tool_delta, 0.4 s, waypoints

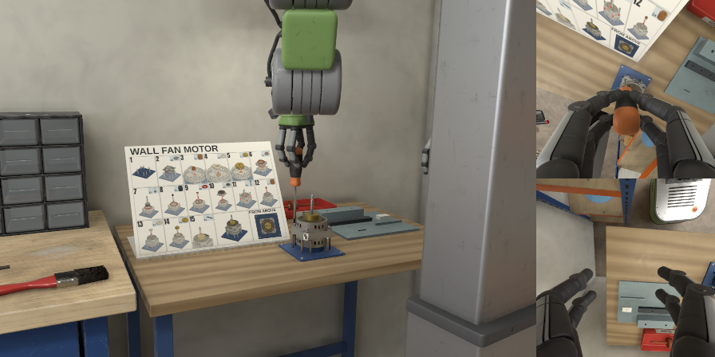R 492 215 1299, 0 100 0, -87 -1 -49, 90, tips 18 -53 146, 18 53 147, -18 53 147, -18 -53 147. L 74 189 1222, 0 100 0, 68 0 73, 7, tips 18 12 146, 18 -11 146, -18 -10 146, -18 12 146. Base. Camera 423, 0 19 98, 100 -1 0

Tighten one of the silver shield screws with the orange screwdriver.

R500500500500500500501t500500500i500500500m500501500r500500500 L500500501501500556493t499490496i503517492m503517492r503479489 B500500500
